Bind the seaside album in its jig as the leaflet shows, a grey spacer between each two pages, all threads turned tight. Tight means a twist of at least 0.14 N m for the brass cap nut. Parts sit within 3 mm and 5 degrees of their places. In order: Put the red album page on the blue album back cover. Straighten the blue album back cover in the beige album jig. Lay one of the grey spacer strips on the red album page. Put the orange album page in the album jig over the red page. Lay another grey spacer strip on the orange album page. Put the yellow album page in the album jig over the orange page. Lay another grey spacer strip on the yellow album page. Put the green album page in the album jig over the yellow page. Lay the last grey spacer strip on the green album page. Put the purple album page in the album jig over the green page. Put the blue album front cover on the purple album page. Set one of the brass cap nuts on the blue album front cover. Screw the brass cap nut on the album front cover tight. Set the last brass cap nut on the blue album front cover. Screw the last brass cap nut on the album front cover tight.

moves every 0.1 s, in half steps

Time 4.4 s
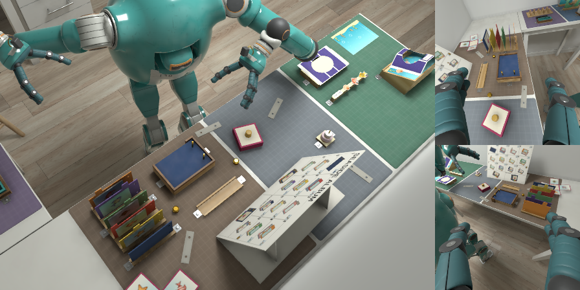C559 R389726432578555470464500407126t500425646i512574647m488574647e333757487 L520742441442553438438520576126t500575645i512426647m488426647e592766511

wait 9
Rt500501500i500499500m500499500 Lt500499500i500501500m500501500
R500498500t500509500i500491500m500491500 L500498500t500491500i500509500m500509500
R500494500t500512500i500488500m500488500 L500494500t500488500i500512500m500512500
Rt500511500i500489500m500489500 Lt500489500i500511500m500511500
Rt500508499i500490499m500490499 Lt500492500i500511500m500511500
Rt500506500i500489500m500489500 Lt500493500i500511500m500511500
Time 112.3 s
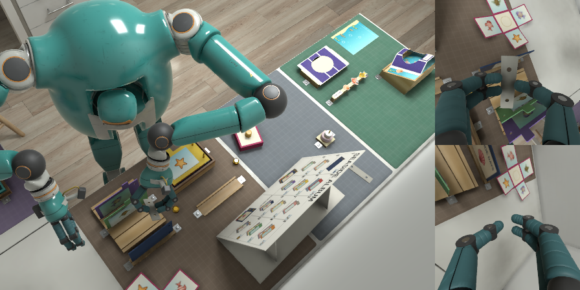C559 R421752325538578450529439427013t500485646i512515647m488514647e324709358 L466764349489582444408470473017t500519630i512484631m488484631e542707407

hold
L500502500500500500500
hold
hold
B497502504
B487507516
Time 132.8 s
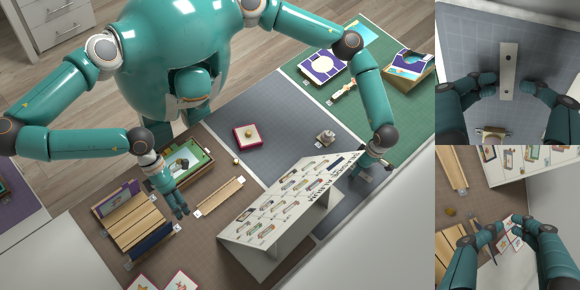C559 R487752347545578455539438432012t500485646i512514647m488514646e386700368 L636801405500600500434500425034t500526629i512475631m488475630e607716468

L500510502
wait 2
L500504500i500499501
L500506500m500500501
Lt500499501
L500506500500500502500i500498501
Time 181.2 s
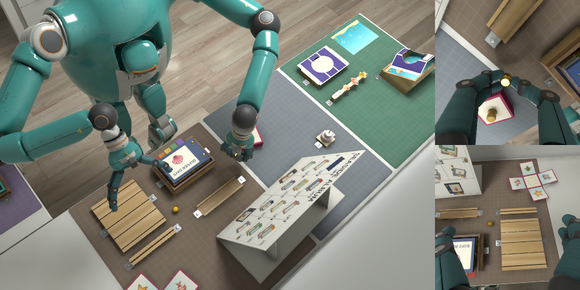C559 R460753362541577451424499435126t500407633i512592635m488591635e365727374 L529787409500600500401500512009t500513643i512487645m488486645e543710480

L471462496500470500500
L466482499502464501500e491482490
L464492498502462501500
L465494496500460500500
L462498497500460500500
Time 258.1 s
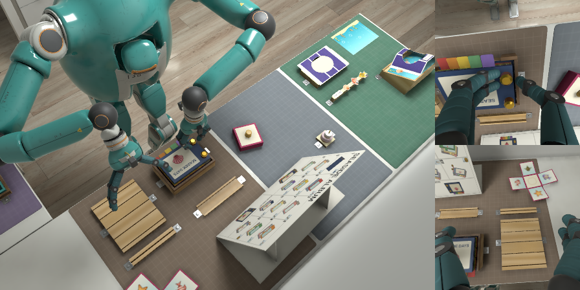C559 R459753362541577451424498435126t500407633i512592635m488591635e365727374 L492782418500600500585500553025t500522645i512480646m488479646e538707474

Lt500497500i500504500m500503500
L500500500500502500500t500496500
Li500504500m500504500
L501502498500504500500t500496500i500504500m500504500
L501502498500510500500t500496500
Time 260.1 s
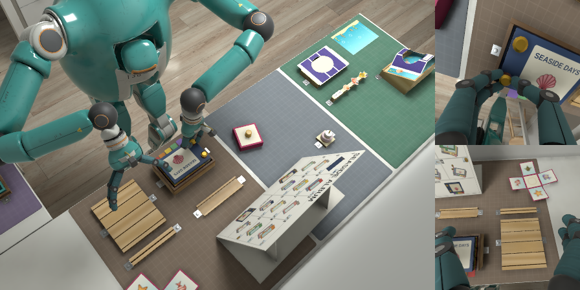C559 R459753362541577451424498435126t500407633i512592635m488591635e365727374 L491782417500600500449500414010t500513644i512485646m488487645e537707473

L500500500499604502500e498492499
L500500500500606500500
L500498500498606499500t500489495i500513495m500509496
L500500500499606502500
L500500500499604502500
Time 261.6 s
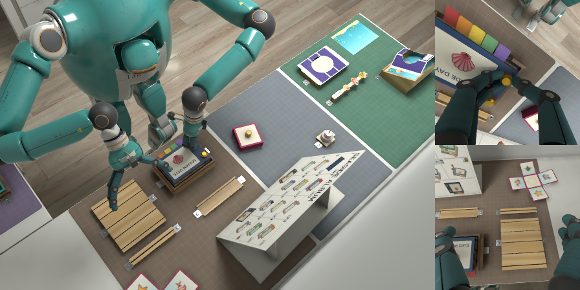C559 R460753362541577451424498435126t500407633i512592635m488591635e365727374 L492782418500600500539500592010t500514644i512486646m488488645e538705474

L500500500500562500500
L500498500500524500500
hold
hold
L500500500500500500500t500490496i500509497m500506498
L500498500500502500500t500497499i500503499m500502499
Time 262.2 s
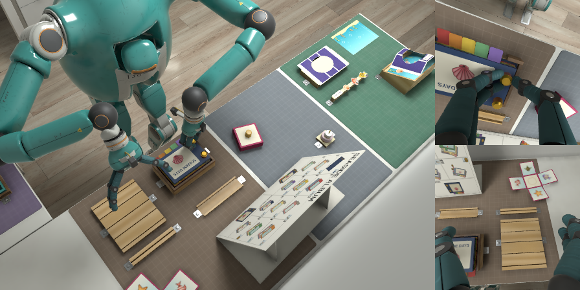C559 R459753362541577451424498435126t500407633i512592635m488591635e365727374 L492782418500600500556500583010t500514644i512486646m488488645e538705474

Lt500501500i500499500m500499500
L500498500500496500500t500502500i500498500m500498500
L499498502500458500500t500503500i500497500m500497500
L497498501501418498500t500503500m500497500
L497500501501398498500
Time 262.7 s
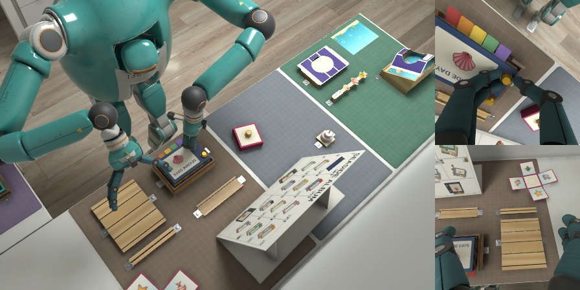C559 R459753362541577451424498435126t500407633i512592635m488591635e365727374 L492782418500600500520500598018t500519645i512482646m488484645e538705474

L498502499500394500500t500501500e499496497
L498502499500394500500t500501500i500498500m500498501
L498500499501394498500t500502500i500497500m500497501
L496498498501394498500t500502501m500497501
L496500498500394500500t500502501m500497501
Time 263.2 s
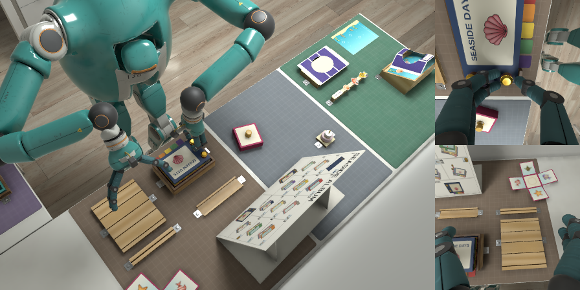C559 R459753362541577451424498435126t500407633i512592635m488591635e365727374 L491782418500600500429500571024t500521645i512480646m488481646e538705473

L498500499500394500500
L499500497500394500500
L499500497501394498500
L499500497501396498500
L501500498501396498500e498496499
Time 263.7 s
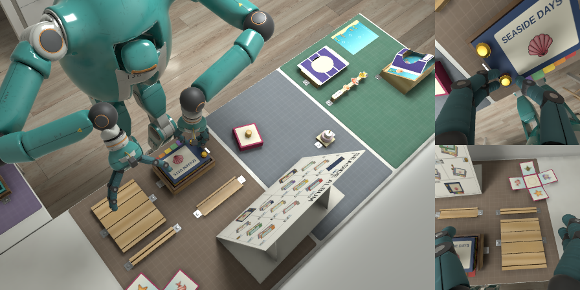C559 R459753362541577451424498435126t500407633i512592635m488591635e365727374 L491782417500600500402500481025t500522646i512479646m488479647e537706473

L501500498500394500500
L502500496500394500500
L501502498501394498500
L503500499501394498500
L503500499500394500500
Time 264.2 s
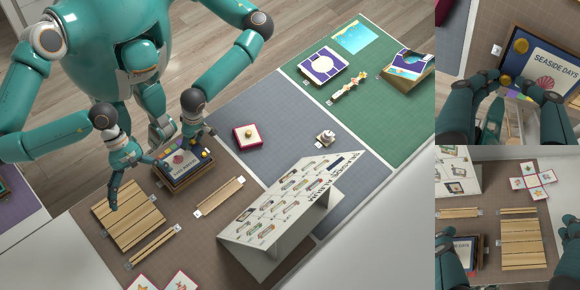C559 R459753362541577451424498435126t500407633i512592635m488591635e365727374 L492782417500600500461500408025t500522646i512479646m488479647e537706473

L503500499500394500500
L503500499501394498500e500494500
L503500499501394498500
L502500501501394498500
L504500502500394500500
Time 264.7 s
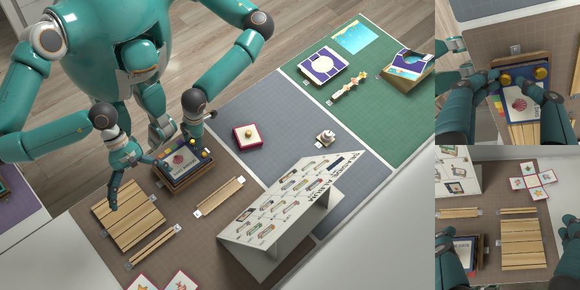C559 R459753362541577451424498435126t500407633i512592635m488591635e365727374 L492782417500600500555500416025t500522646i512479646m488479647e537706473

L504498502500394500500
L501500503501394498500
L501500503501394498500
L499500502500396500500
L501500503500394500500e502496501
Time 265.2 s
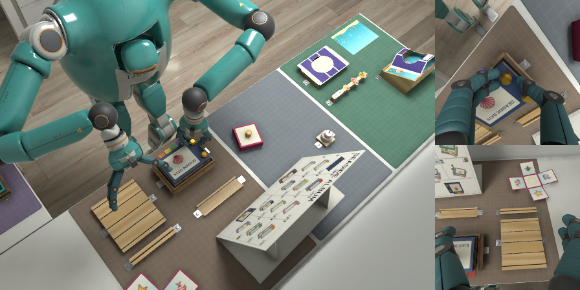C559 R459753362541577451424498435126t500407633i512592635m488591635e365727374 L492782417500600500600500499025t500522646i512479646m488479647e538707474

L500500504500394500500
L499500502501402498500
L499500502500438500500
L500500500500476500500
hold
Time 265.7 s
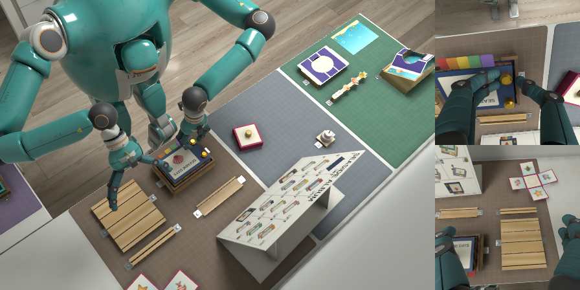C559 R459753362541577451424498435126t500407633i512592635m488591635e365727374 L493782418500600500584500554025t500522646i512479646m488479647e538706474

hold
L500500500500502500500t500495500i500504500m500504500
L498500499500504500500i500505500m500505500
Lt500495500m500505500
L500502500500510500500t500496500i500505500m500504500
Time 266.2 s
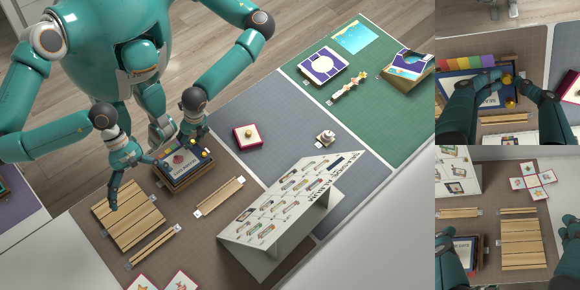C559 R459753362541577451424498435126t500407633i512592635m488591635e365727374 L492782418500600500586500552016t500517646i512483647m488484647e538706474

L501502498500544500500t500494498i500504499m500504499
L501500498500582500500t500489495i500508497m500508497
L502500496499602502500t500488494i500510496m500508496
L500500496499606502500t500493497i500507497m500504498
L499498497500604500500t500493498i500507498m500504499
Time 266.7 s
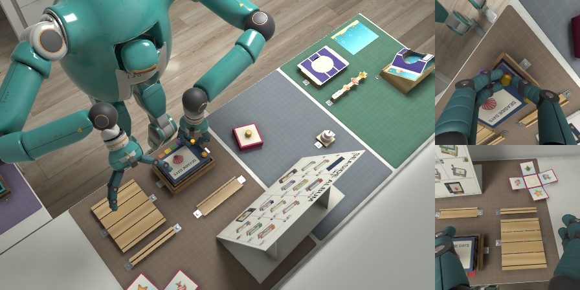C559 R460753362541577451424498435126t500407633i512592635m488591635e365727374 L492783417500600500597500475011t500514644i512484646m488487645e538707474

L499498497500604500500i500508498m500505499
L499498497500606500500t500492497e497492497
L499500497499606502500
L499500497499606502500t500494498i500507497m500505498
L499500497500604500500t500496499i500506498m500504499
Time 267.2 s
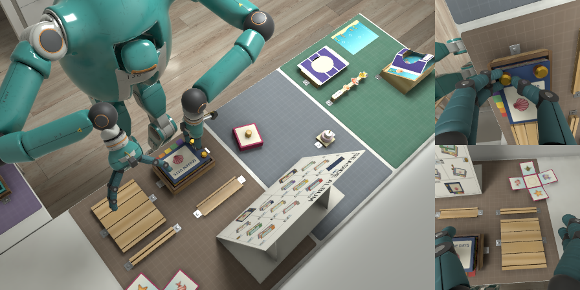C559 R459753362541577451424498435126t500407633i512592635m488591635e365727374 L492783417500600500534500406011t500514645i512484647m488486646e537706473

L499498497498604499500m500504498
L499500497497606501500t500495498
L498500499499606502500i500507498
L498500499500604500500
L498500499500604500500e497492497
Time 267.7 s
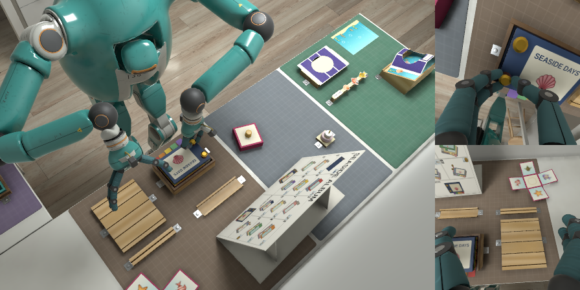C559 R460753362541577451424498435126t500407633i512592635m488591635e365727374 L491782417500600500450500414011t500513645i512484647m488486646e537707473

L500500500499606502500
L500500500499606502500
L500500500499606502500
L500500500497606501500
L500500500497604501500
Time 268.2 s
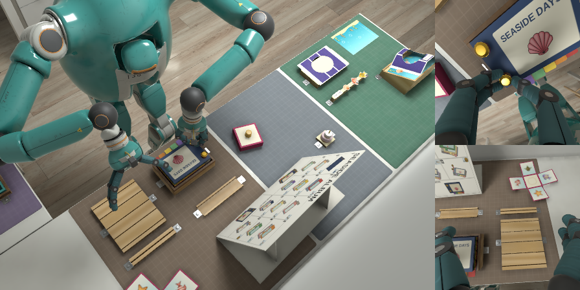C559 R460753362541577451424498435126t500407633i512592635m488591635e365727374 L491783418500600500400500503011t500514645i512485647m488486646e537706473

L500500500500604500500
L501500498500606500500
L501500498499606502500
L501498498499606502500e499492502
L501498498499606502500
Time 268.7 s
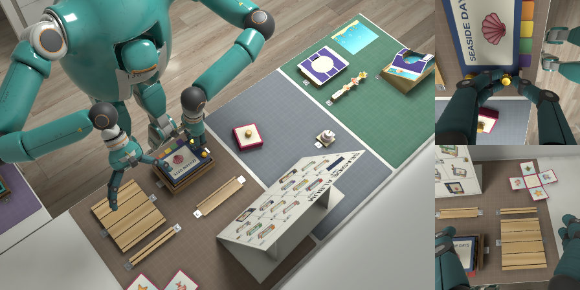C559 R460753362541577450424498435126t500407633i512592635m488591635e365727374 L492782418500600500446500584011t500515645i512486646m488487646e538706474

L501498498499606502500
L501500498499604502500
L501500498499604502500
L501500498500606500500
L501500498500600500500
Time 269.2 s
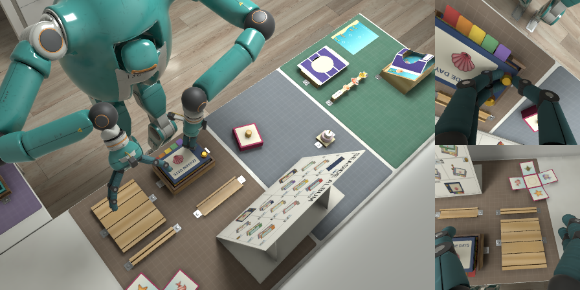C559 R460753362541577451424498435126t500407633i512592635m488591635e365727374 L492783418500600500530500595011t500515645i512486646m488487645e538706474

L501498498500562500500
L500498500499522502500i500504498m500502500
Lt500495498m500501500
Li500503498
Lt500496499
hold
L498498499t500495498
Li500504499
hold
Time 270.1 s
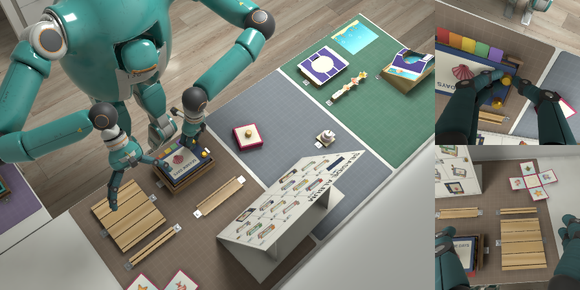C559 R460753362541577451424498435126t500407633i512592635m488591635e365727374 L492782418500600500555500584011t500515645i512485646m488487646e538706474

Lt500494498i500505498m500502499
Lt500493498m500503499
Lt500492497i500506498m500504499
L498500499500502500500t500496498i500503499m500502499
L499498497t500501500i500499500m500499500
L498498499500502500500t500502500i500498500m500498500
L498498499500504500500t500502500i500497500m500497500
L500498500500480500500t500503499i500496500m500496500
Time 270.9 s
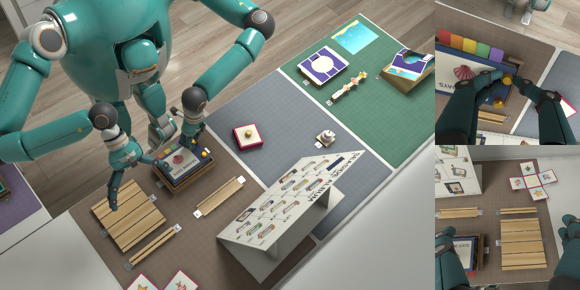C559 R459753362541577451424498435126t500407633i512592635m488591635e365727374 L492782418500600500556500583016t500518646i512484646m488485646e538706474

L500500500501436498500t500504499i500496500m500495500e499492497
L499500502501406498500t500504500m500495501
L497500501501396498500t500502500
L497500501500394500500
L497502501500394500500i500499500m500499500
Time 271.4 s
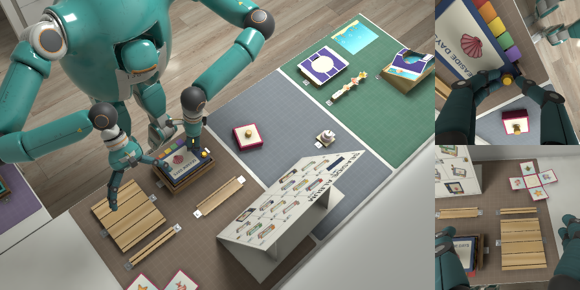C559 R459753362541577451424498435126t500407633i512592635m488591635e365727374 L491782418500600500481500598025t500522645i512480646m488480647e538705474

L498500499501394498500
L497500497501394498500
L497500497500394500500
L498500499500394500500
L501500498501394498500e499494497
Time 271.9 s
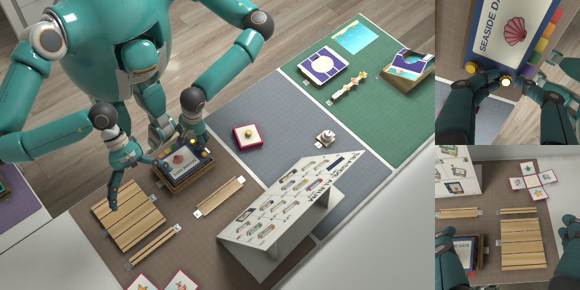C559 R459753362541577451424498435126t500407633i512592635m488591635e365727374 L491782417500600500408500538025t500522645i512479646m488479647e537706473

L499500497501396498500
L499500497501396498500
L501498498500394500500
L502500496500394500500
L502500496501394498500
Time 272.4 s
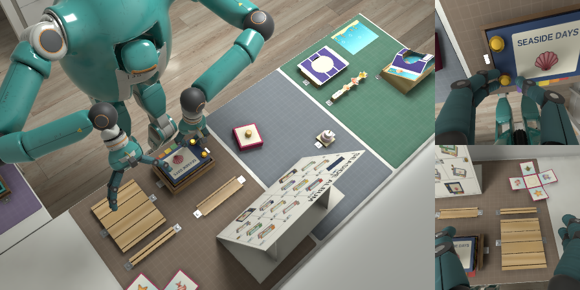C559 R460753362541577451424498435126t500407633i512592635m488591635e365727374 L491782417500600500416500445025t500522645i512479646m488479647e537705473

L501500498501394498500
L503500499501394498500
L503500499500394500500
L503500499500394500500
L504500502501394498500e500494500
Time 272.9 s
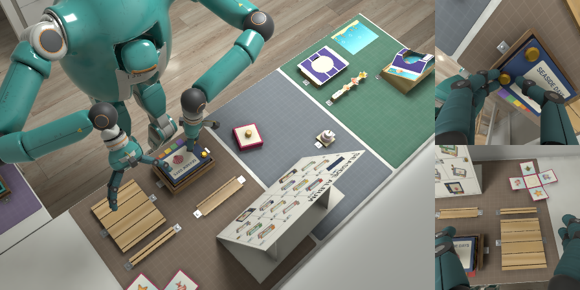C559 R460753362541577451424498435126t500407633i512592635m488591635e365727374 L492782416500600500499500400025t500522645i512479646m488479647e537706473

L504500502501394498500
L502500501501394498500
L502500501500394500500
L502500501500396500500
L501500503501396498500
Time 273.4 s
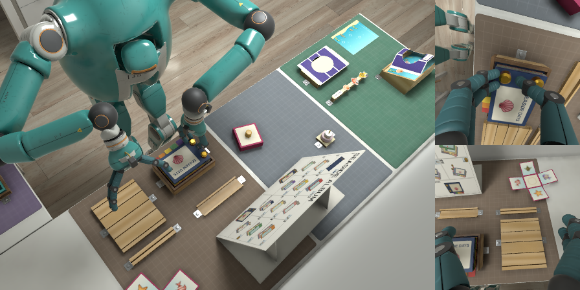C559 R460753362541577451424498435126t500407633i512592635m488591635e365727374 L492782417500600500582500443025t500522645i512479646m488479647e538706473

L501500503501394498500
L501500503500394500500
L501500503500394500500e501496503
L499500502501394498500
L499500502501418498500
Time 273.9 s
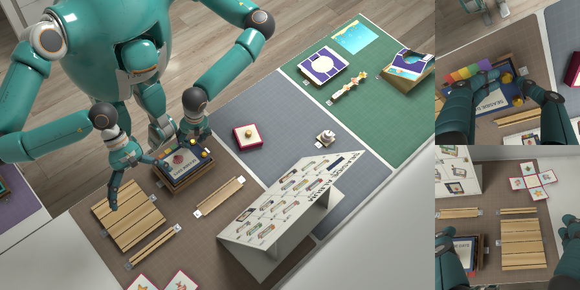C559 R460753362541577450424498435126t500407633i512592635m488591635e365727374 L492782417500600500593500537025t500522645i512479646m488479647e538705474

L499502502500460500500
hold
hold
L500500500500500500500
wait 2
Lt500496501i500504501m500505500
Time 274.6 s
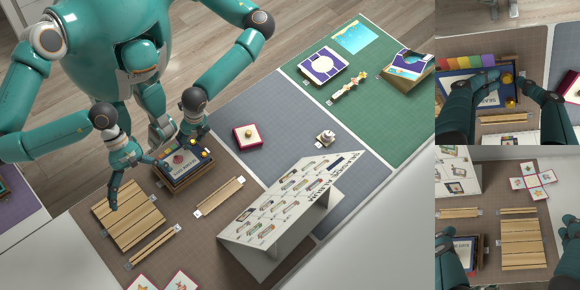C559 R459753362541577451424498435126t500407633i512592635m488591635e365727374 L492782418500600500585500553025t500522645i512479646m488479647e538706474

L500500500500502500500
L499500502500504500500t500495500i500504500m500505500
L499502502500510500500t500498499i500501499m500501499
L503502499500548500500t500493498i500505499m500505499
L502500496500588500500t500488495i500509497m500509497
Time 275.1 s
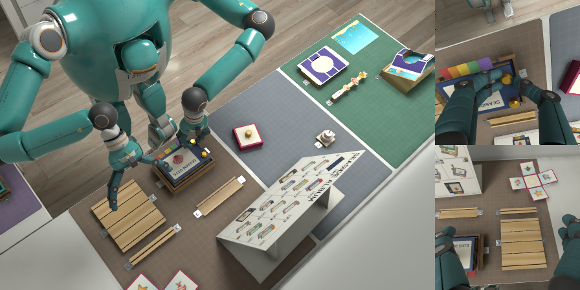C559 R459753362541577451424498435126t500407633i512592635m488591635e365727374 L492782418500600500595500530014t500515645i512483646m488486646e538706474

L501500498499608502500t500483493i500514495m500513495
L499500497499612502500t500487494m500509496
L499498497500612500500t500491497i500510497m500506498
L499498497500612500500t500492497i500509497m500505499e495492496
L499498497499614502500
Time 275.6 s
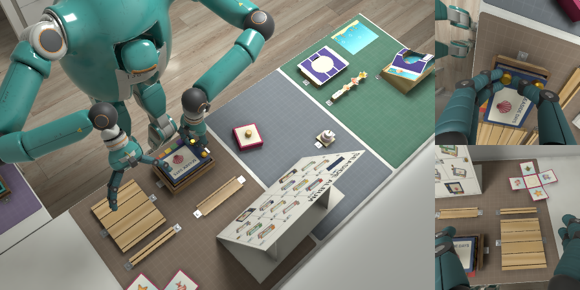C559 R459753362541577450424498435126t500407633i512592635m488591635e365727374 L492782417500600500575500434011t500514645i512484646m488487646e538706473

L499498497499614502500t500493497i500509497m500505498
L499500497500612500500i500508497
L499500497500612500500t500494498m500504499
L499500497499612502500m500505498
L498500499499612502500t500493497i500509497m500506498
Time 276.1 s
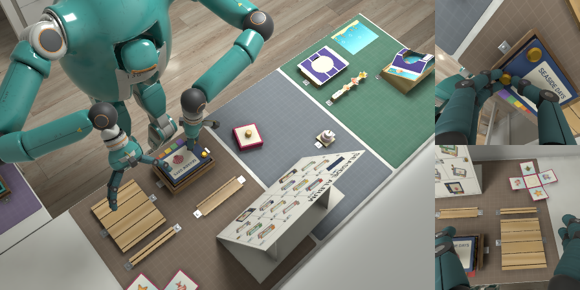C559 R459753362541577451424498435126t500407633i512592635m488591635e365727374 L491782417500600501481501402011t500514645i512484646m488486646e537706473

L498500499497612501500t500492496i500510496m500507497
L498500499497612501500t500492497i500510497e499492497
L500500500497612501500
L500498500500614500500t500492497i500510496m500508497
L500498500500614500500
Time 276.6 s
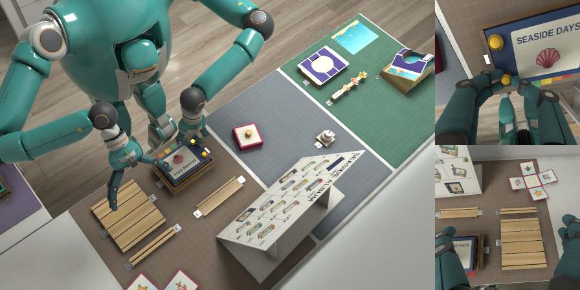C559 R459753362541577451424498435126t500407633i512592635m488591635e365727374 L491782418500600501405500467011t500514645i512485646m488487646e537705473

L499500497499612502500i500509497m500507498
L500500500499612502500
L500500500499612502500
L500500500499614502500
L501500498499614502500t500492497i500508497m500506498
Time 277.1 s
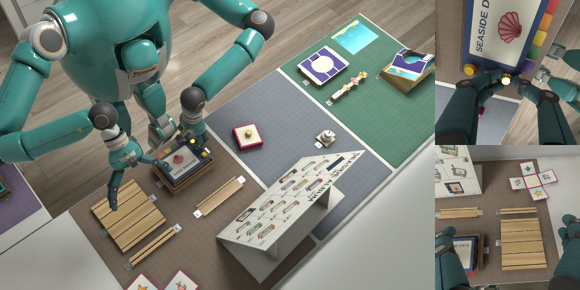C559 R460753362541577451424498435126t500407633i512592635m488591635e365727374 L491782418500600501424500565011t500514645i512485646m488487646e538706473

L501498498497612501500e500492500
L501498498497612501500t500493497i500507497m500505498
L501500498499612502500i500506498
L501500498499612502500m500504498
L501498498499614502500
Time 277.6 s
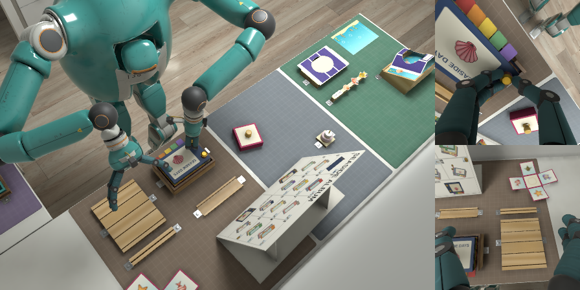C559 R460753362541577451424498435126t500407633i512592635m488591635e365727374 L492782418500600500517500599011t500515645i512485646m488488646e538705474

L501498498500606500500
L500500500500566500500t500491496i500507497m500505498
L498500499500524500500t500492497i500506498m500504499
Lt500494498i500505498m500503499
Lt500493498i500506498
L498498499500500500500t500494498i500505498
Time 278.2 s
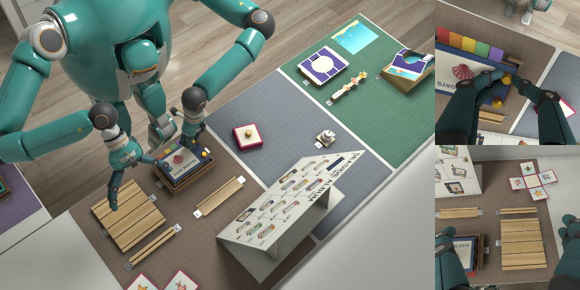C559 R460753362541577451424498435126t500407633i512592635m488591635e365727374 L492782418500600500554500584012t500515645i512485646m488487646e538705474

L500498500500502500500t500498499i500502499m500501499
Lt500501500i500499500m500499500
L500498500500502500500t500502500i500498500m500498500
L500498500500496500500t500503500i500497500m500497500
L499498502500456500500t500504500i500496500m500496500
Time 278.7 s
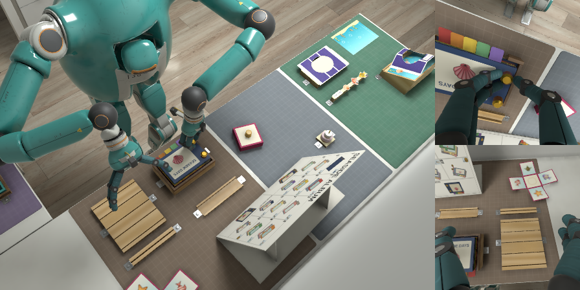C559 R459753362541577451424498435126t500407633i512592635m488591635e365727374 L492782418500600500554500584016t500518645i512483646m488485646e538705474

L497500501500412500500
L497502501500390500500m500496500e499496497
L498500499501388498500t500501500i500498500m500497501
L498500499501388498500t500501500m500497501
L496500498500386500500
